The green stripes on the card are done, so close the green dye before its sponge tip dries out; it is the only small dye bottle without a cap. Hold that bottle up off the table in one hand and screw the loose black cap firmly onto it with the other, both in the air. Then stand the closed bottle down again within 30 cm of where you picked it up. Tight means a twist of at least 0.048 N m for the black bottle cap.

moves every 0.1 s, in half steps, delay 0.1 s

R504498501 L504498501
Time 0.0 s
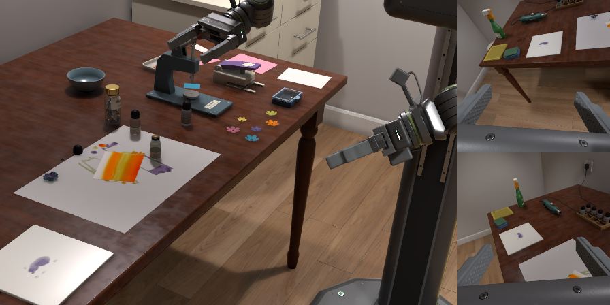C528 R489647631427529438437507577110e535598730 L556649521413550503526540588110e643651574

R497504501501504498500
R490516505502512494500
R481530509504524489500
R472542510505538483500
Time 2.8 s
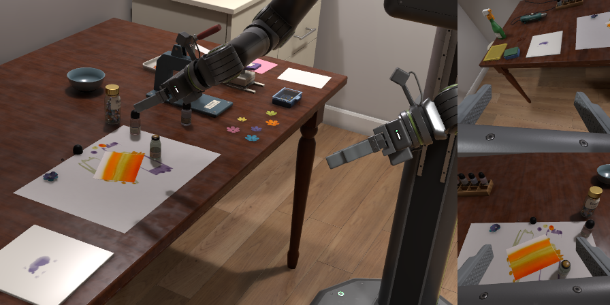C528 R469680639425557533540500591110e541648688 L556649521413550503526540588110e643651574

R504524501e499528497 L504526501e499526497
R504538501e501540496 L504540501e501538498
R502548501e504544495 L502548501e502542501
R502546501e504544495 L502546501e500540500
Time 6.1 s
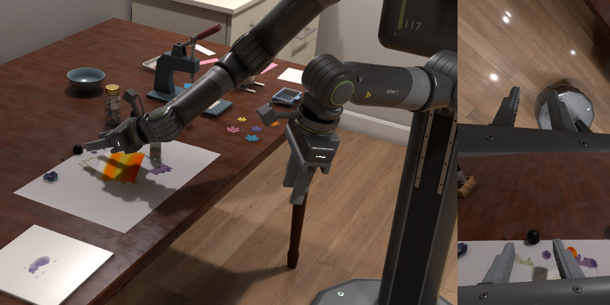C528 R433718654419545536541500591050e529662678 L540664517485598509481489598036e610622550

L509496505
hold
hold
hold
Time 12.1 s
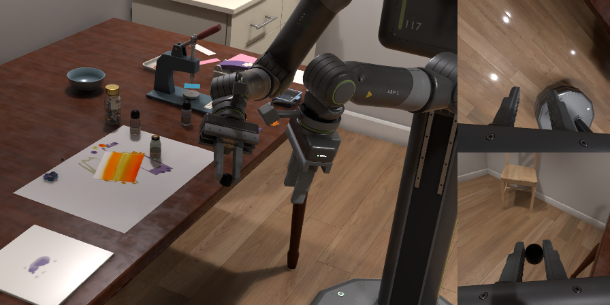C528 R516679550502545411404477487023e542673665 L540663517484598509482489598036e611622551

R582468413511496493500
R574474412511496491500
R561484414511496491500
R544492428508498494500 L503498503
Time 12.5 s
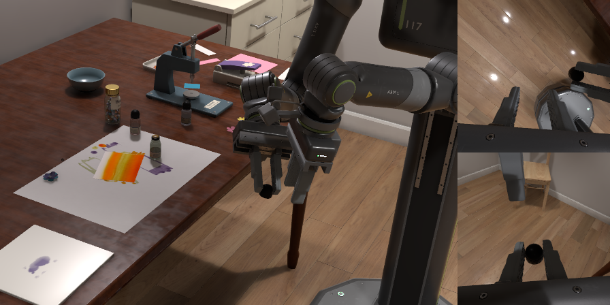C528 R533672530507551415403483481023e555676638 L541663517484598509482488598036e611622551

R523498447
R511500466
R507500479500500500500
R506500489
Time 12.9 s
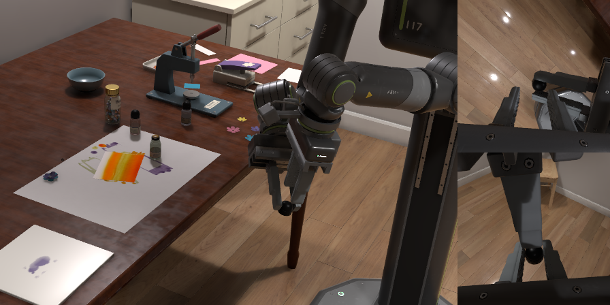C528 R539672517510555417403486480023e560674624 L540663517484598509482488598036e610622551

R504498495
hold
hold
hold
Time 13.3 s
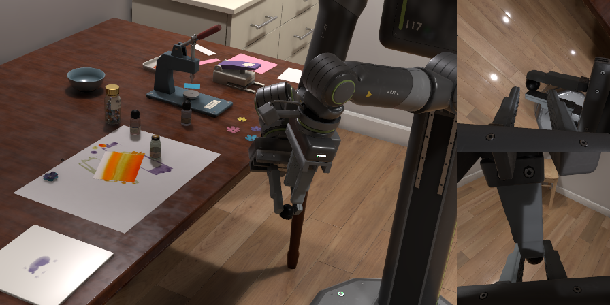C528 R539672516510555417403487480023e560673623 L540663517484598509482488598036e610622551

hold
hold
R502500501
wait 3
L504506501
L502514501
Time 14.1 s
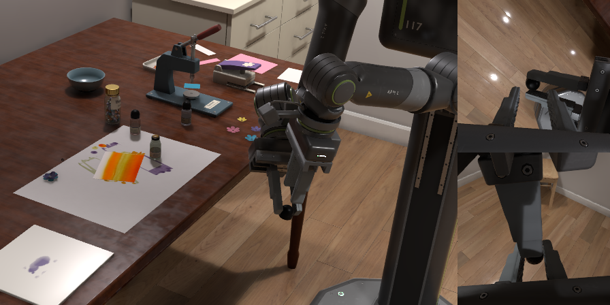C528 R539672516510555417403487480023e560673623 L540663517484598509482488598036e610622551

L499526502
L498534506
L498536506
L501530504
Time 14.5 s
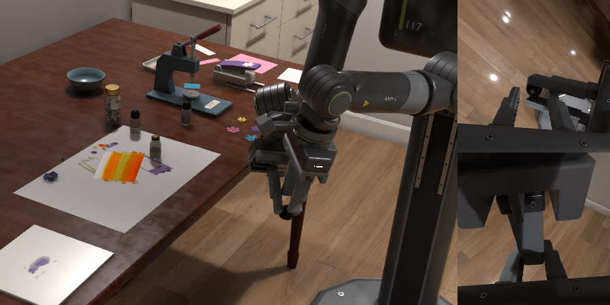C528 R539672516510555417403487480023e560673623 L539669517485598509482488598036e610622551

L503518505
L503510505
hold
hold
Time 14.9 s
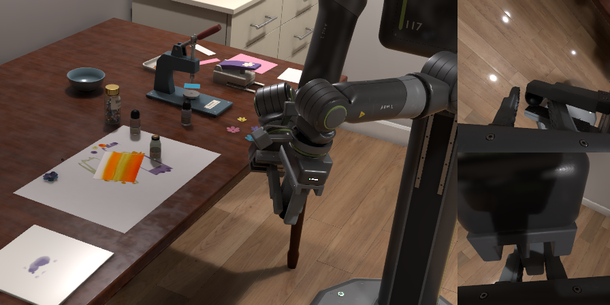C528 R539672516510555417403487480023e560673623 L539674517485598509482488598036e610622552

hold
hold
L508498502
L508496502
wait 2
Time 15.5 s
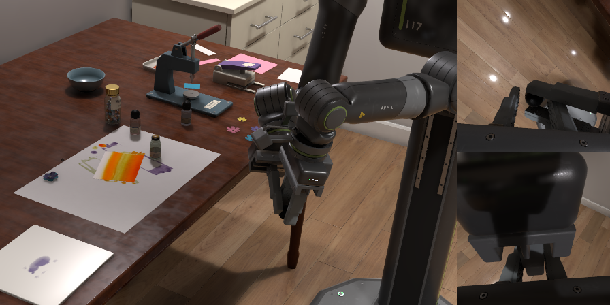C528 R539672516510555417403487480023e560673623 L539674517484598509482488598036e610622552

hold
L505498504500500500464
hold
hold
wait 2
